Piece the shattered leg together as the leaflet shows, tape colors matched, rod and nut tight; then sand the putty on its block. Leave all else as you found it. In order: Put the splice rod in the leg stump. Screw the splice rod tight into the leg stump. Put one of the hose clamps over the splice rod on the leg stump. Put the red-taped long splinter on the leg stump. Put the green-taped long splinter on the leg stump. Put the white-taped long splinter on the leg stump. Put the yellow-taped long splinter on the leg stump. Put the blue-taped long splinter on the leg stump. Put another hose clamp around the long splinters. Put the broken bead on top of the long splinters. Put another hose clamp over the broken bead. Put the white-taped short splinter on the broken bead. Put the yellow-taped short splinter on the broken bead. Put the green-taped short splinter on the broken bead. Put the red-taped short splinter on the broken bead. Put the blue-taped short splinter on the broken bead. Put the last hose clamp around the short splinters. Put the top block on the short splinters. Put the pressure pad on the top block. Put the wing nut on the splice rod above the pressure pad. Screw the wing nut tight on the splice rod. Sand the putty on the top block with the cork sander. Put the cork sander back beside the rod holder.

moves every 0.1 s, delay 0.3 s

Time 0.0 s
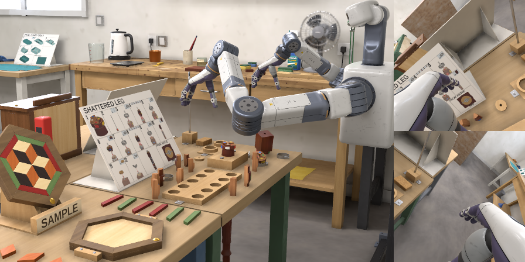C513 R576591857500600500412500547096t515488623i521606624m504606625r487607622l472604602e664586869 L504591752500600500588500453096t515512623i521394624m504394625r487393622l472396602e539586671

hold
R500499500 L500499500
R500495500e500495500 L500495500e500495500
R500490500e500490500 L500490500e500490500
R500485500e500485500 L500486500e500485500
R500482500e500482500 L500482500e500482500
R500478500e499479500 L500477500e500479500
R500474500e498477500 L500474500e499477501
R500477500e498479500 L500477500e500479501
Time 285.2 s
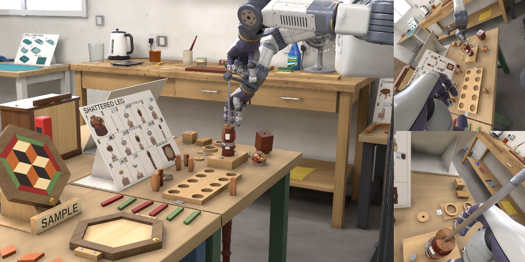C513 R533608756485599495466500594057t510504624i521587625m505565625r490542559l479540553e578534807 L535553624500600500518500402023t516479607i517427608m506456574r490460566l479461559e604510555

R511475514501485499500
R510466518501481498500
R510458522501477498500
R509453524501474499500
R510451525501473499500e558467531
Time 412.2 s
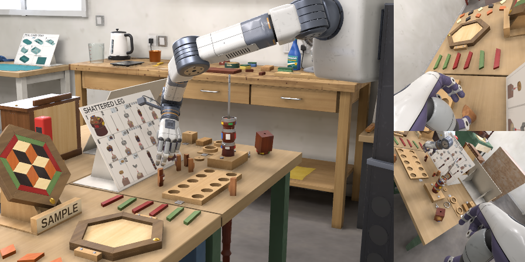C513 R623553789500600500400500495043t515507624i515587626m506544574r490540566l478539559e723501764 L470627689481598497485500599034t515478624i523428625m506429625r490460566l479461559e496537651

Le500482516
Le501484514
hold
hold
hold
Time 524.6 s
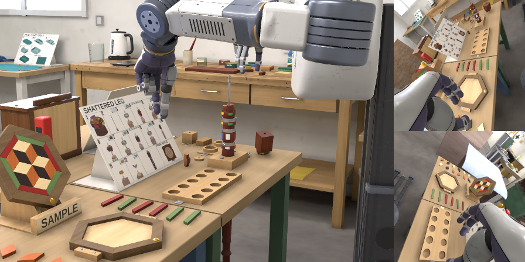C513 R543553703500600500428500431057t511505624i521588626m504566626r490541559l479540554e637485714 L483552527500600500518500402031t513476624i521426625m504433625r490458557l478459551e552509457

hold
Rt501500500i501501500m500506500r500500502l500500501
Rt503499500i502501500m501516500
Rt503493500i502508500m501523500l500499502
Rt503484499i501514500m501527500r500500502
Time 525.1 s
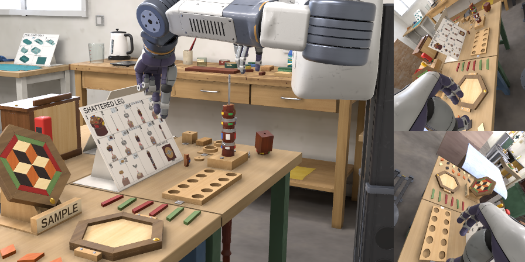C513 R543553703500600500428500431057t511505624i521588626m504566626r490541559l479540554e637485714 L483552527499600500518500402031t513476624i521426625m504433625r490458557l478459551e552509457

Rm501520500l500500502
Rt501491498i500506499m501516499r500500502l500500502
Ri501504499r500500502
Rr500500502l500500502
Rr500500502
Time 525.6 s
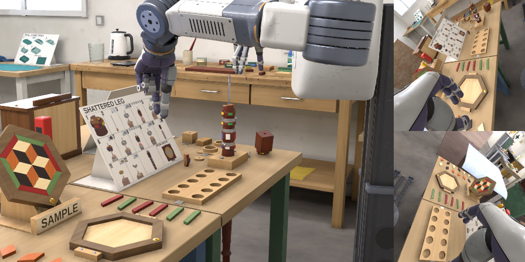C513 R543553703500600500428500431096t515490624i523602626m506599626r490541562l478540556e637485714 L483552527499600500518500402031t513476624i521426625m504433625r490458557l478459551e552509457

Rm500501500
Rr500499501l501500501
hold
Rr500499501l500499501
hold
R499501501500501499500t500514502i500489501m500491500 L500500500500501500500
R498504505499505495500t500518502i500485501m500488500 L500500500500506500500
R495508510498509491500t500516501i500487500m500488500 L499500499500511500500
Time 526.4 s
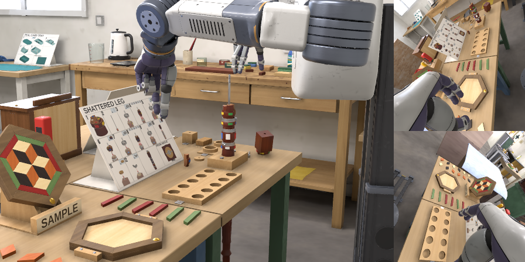C513 R543553703500600500428500431096t515488623i524606624m506606625r490540566l479539560e637485714 L483552527499600500518500402031t513476624i521426625m504433625r490458557l478459551e552509457

R492513515497514486500t500511500i500489500m500488500 L499501499500515499500
R490516519498518483500t500513500i500488500m500488500 L498501499500517499500
R489517520499521482500t500514500i500488500m500488500 L499501500500516500500
R488518520499522483500t500512500i500488500m500488500 L499500500500513500500
R486519520500523483500t500509500i500490500m500488500 L500500499500509500500
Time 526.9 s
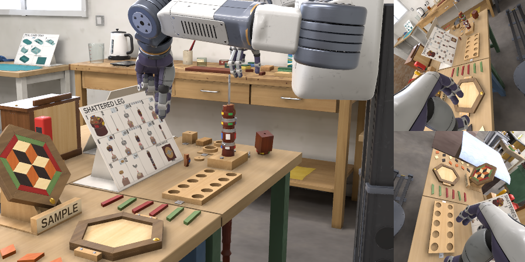C513 R542556707515599495419510443065t515508624i524586625m506589625r490540566l478539560e631482718 L483553526500600500502500400031t513476624i521426625m504433625r490458557l478459551e549511458

R485519519501524484500t500502500i500495500m500490500 L501500499500506500500
R484520518502525485500t500502500i500497500m500495500
R482521518503526485500i500498500m500499500 L500500500
R481521517504526486500t500501500m500499500
R481522517505527487500t500501500
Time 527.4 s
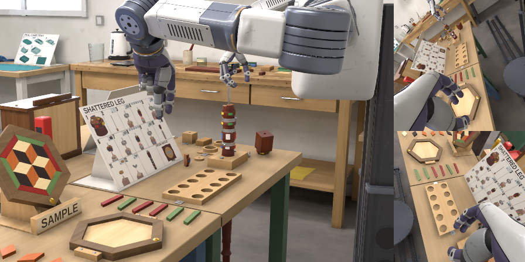C513 R535567718542589481409539483033t515522625i524571625m506571625r490540566l478539560e611482728 L483553526500600500483500401031t513476624i521426625m504433625r490458557l478459551e543512460

R480523516506528489500
R479523515507528490500
R479524515508529491500
R478525515509530491500
R478525514509529492500
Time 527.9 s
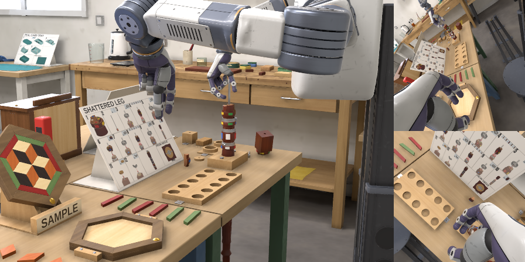C513 R526577725548581467421557524031t515524625i524569625m506570625r490540566l478539560e600491734 L483553526500600500483500401031t513476624i521426625m504433625r490458557l478459551e543512460

R478526513510530494500
R478526513511530495500
R479526512512529496500
R479526511513529497500
R479526510514530498500
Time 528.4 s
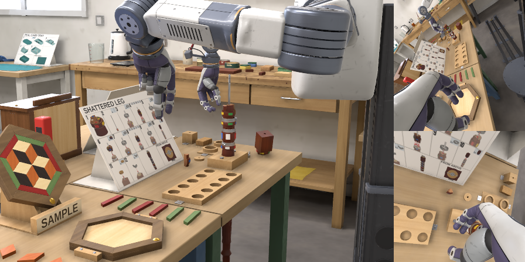C513 R515590732538581456455558568031t515524625i524569625m506570625r490540566l478539560e590515737 L483553526500600500483500401031t513476624i521426625m504433625r490458557l478459551e543512460

R480526509514529499500
R482525509514528500500
R482524509515529501500
R484523508516528502500
R485523506517528503500
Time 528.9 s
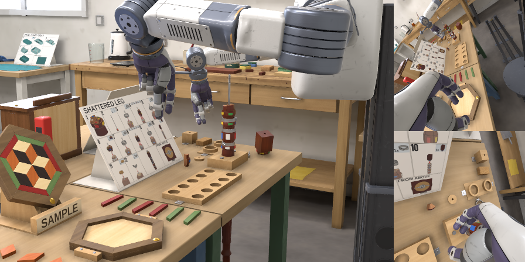C513 R504604738519589459501541591031t515524625i524569625m506570625r490540566l478539560e578536733 L483553526500600500483500401031t513476624i521426625m504433625r490458557l478459551e543512460

R486522505517527504500
R488520504517525505500
R490517503516523505500
R493514502515520505500
R494513501513517505500e487510489
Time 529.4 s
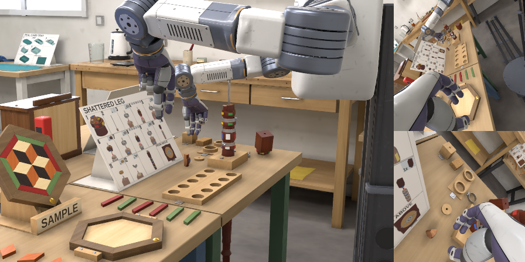C513 R495617743499598482546516587031t515524625i524569625m506570625r490540566l478539560e567549726 L483553526500600500483500401031t513476624i521426625m504433625r490458557l478459551e543512460

R496510501511514504500
R497507500509511504500
R498505499507508503500
R499505500505505502500
R499507500
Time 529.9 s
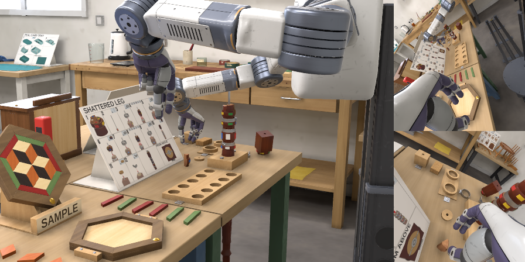C513 R491624745489599509572502570031t515524625i524569625m506570625r490540566l478539560e559557718 L483553526500600500483500401031t513476624i521426625m504433625r490458557l478459551e543512460

R500510500
R500511500500500500500
R500510500
R500508500
R500505500
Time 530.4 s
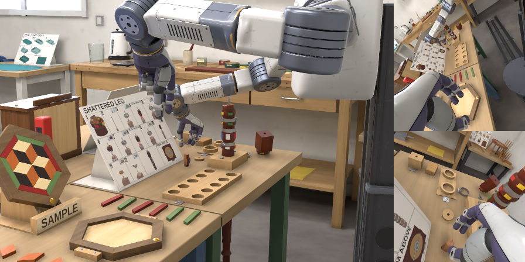C513 R491627745487598514575500566031t515524625i524569625m506570625r490540566l478539560e557559716 L483553526500600500483500401031t513476624i521426625m504433625r490458557l478459551e543512460

hold
hold
hold
Re498495503
Re496490507
Re495486509
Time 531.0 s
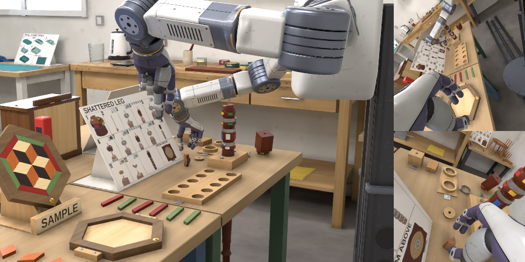C513 R491630745487598514575500566031t515524625i524569625m506570625r490540566l478539560e557560715 L483553526500600500484500401031t513476624i521426625m504433625r490458557l478459551e543512460

Re495486508
R500500500e494485508
Re494487506
hold
hold
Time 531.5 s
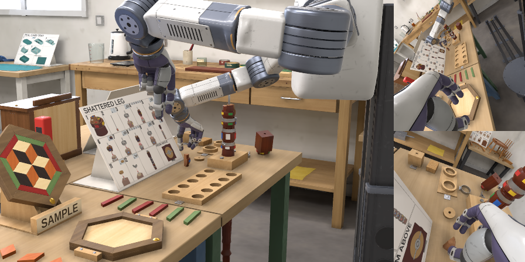C513 R491630745487598514575500566031t515524625i524569625m506570625r490540566l478539560e555555718 L483553526500600500484500401031t513476624i521426625m504433625r490458557l478459551e543512460

hold
hold
R500506499500501500500t500504500i500498500m500499500
R500511499t501509498i499496499m500496499r500500498l501501498
R500512499t500504499i500498500m500498500r500500499l501500500
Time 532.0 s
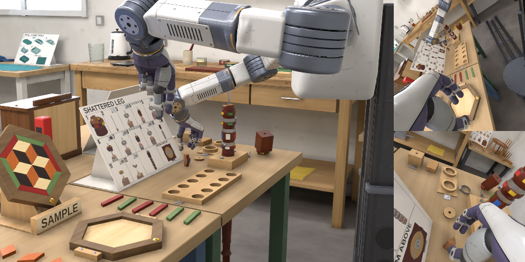C513 R491630745487598514575500566031t515524625i524569625m506570625r490540566l478539560e554552720 L483553526500600500483500401031t513476624i521426625m504433625r490458557l478459551e543512460

R500510500500501500500t500498500r500500501
R500509499r500500501
R501508500i500501500
R501507500
R500506500
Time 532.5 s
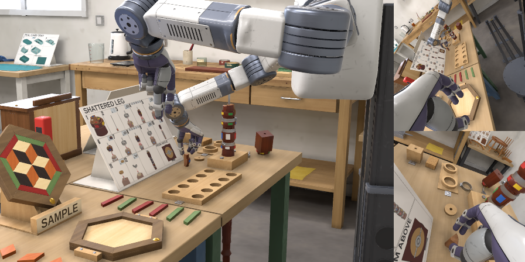C513 R491635744488598514576500565024t515528624i524567625m506567625r490540566l479539560e553554718 L483553526500600500483500401031t513476624i521426625m504433625r490458557l478459551e543512460

hold
hold
hold
Rt500505500i500495500m500495500
hold
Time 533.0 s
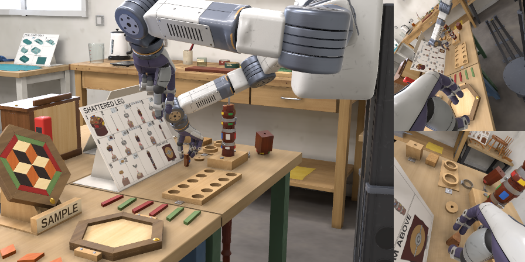C513 R491638744488598514576500565027t515526624i524568625m506567625r490540566l479539560e552556716 L483553526500600500484500401031t513476624i521426625m504433625r490458557l478459551e543512460

Rt500505500i500495500m500495500
Rt500504500i500495500m500495500
Rt500504500i500495500m500495500
Rt500504500i500495500m500495500
Rt500499500i500494500m500495500
Rt500501499i500499499m500499499
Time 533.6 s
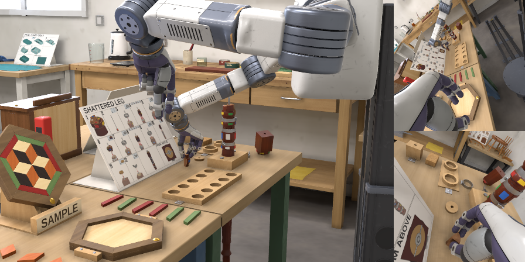C513 R491638744488598514576500565013t515532624i524561626m506560625r490540566l479539560e552556716 L483553526500600500484500401031t513476624i521426625m504433625r490458557l478459551e543512460

Rt500507498i499498499m500498499r500500499l500500499
Rt501512497i499498499m500498499r500500497l500500497
Rt501510498i499497499m500497499l501500497
Ri499495499m500496498r500500497
Ri499495498r500500497l501501497
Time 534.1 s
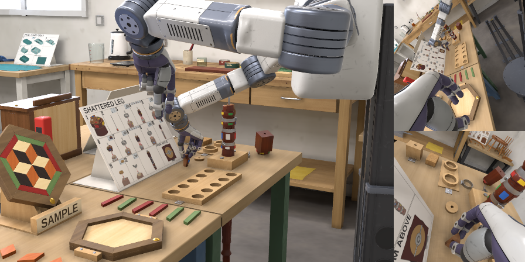C513 R491638744488598514576500565009t515533624i524558625m506558625r490540566l479539559e552556716 L483553526500600500484500401031t513476624i521426625m504433625r490458557l478459551e543512460

Rm500495498
Rr500500497l500500498
Rr500500497l500500498
R500496500
R500491500
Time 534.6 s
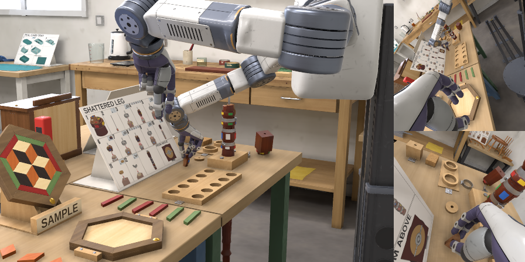C513 R491637744488598514576500565008t515535624i524557625m506558625r491540561l480540555e552556716 L483553526500600500483500401031t513476624i521426625m504433625r490458557l478459551e543512460

R500490500i499496499r499501498l500501498
R500492501
R500495501
Rr500502499l500501499
hold
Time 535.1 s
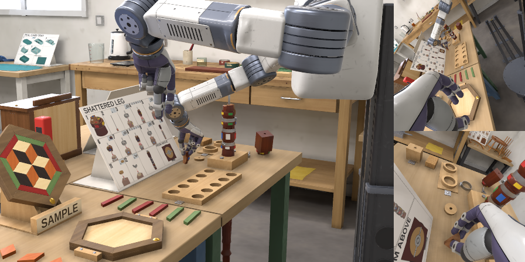C513 R491634744488598514576500565008t515535624i524558625m506558626r490540557l479540552e553555717 L483553526500600500483500401031t513476624i521426625m504433625r490458557l478459551e543512460

hold
R501493499500499500500
R503484499
R510474497500498499500e514484516 L500500500
R519468495500497499500
R526464492499497499500
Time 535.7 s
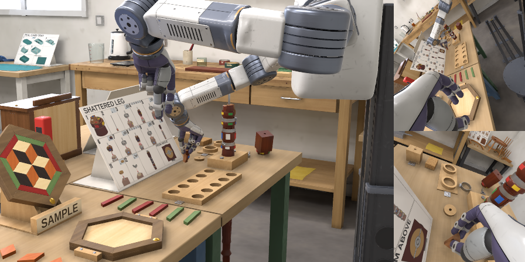C513 R491633744488598514576500565008t515535624i524558626m506558626r490542556l478541551e553554718 L483553526500600500484500401031t513476624i521426625m504433625r490458557l478459551e543512460

R530463491499497499500
R531461490499497499500
R532461490499497499500
R531463490499497499500
R531462490500497499500
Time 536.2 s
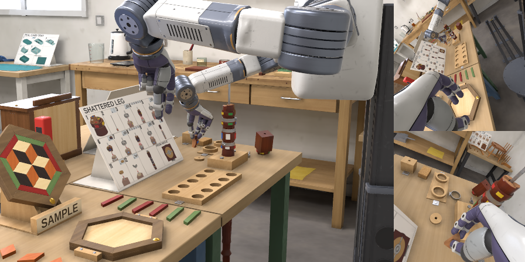C513 R501616741488598513573500569008t515535624i524558626m506558626r490542556l478541551e565544728 L483553526500600500484500401031t513476624i521426625m504433625r490458557l478459551e543512460

R531462491500497498500
R531462491499496498500
R533463493499496499500
R534466498499497499500
R534476509499497498500
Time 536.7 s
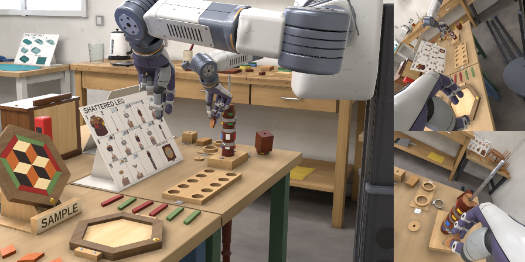C513 R517596736488599513569499573008t515535624i524558626m506558626r490542556l478541551e580528735 L483553526500600500484500401031t513476624i521426625m504433625r490458557l478459551e543512460

R533487521499496498500
R529498527499496499500
R523503528e521472494
R516505525500498499500e512482495
R511506522e508488497
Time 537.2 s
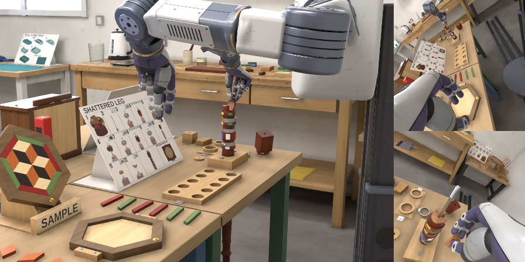C513 R534582738490599511563498577008t515535624i524558626m506558626r490542556l478541551e595505737 L483553526500600500484500401031t513476624i521426625m504433625r490458557l478459551e543512460

R504507516500499499500
R495507511
R490508507
R487507504
R489505502
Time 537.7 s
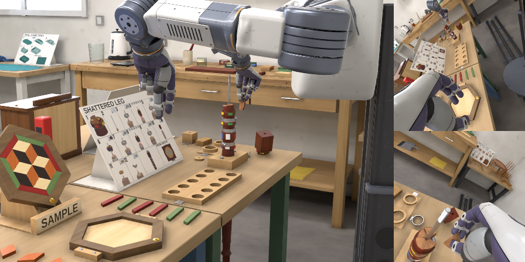C513 R542585750490599510561498579008t515535624i524558626m506558626r490542556l478541551e601496734 L483553526500600500484500401031t513476624i521426625m504433625r490458557l478459551e543512460

R492503501
R496502501
hold
hold
hold
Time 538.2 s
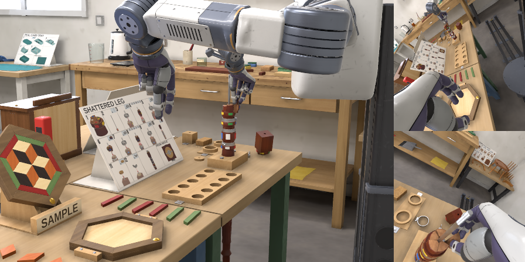C513 R537588752490599510561498579008t515535624i524558626m506558626r490542556l478541551e598501736 L483553526500600500483500401031t513476624i521426625m504433625r490458557l478459551e543512460

R497500500500499499500
R495499501501499497500
R494499501501500497500
R494500501500500497500
R496500501
R497500500t500507498m500495497r500501500
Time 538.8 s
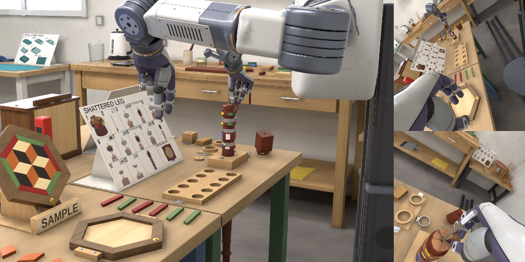C513 R536588753492599510560496580008t515535624i524558626m506558626r490542556l478541551e597503736 L483553526500600500483500401031t513476624i521426625m504433625r490458557l478459551e543512460

R499501500
hold
R500501500
hold
hold
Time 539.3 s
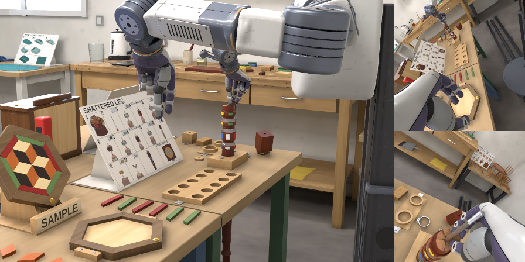C513 R534588753495599510560495580008t515535624i524557625m506558625r490543556l478541551e595506737 L483553526500600500483500401031t513476624i521426625m504433625r490458557l478459551e543512460

hold
R500500500501500501500t500506498i499497499
R499500501501500502500m499496498l500500501
Rt500505498i499498499r500499501
R499500500500500502500t500505499r500499502l500500502
Rt500504499m500497499l501499502
Rr500500502
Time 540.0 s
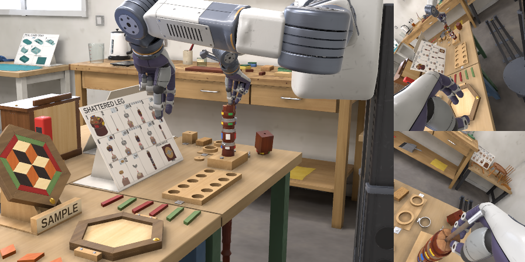C513 R533588753493599511560495580008t515534624i524558625m506558625r490543556l478541551e595506737 L483553526500600500483500401031t513476624i521426625m504433625r490458557l478459551e543512460

Rl501499501
Ri500498500l500500501
Rr500499501
Rl500500501
Rt500498500i500501500m500499500r500501500l501500500
Rt500495501m500499500r500501499
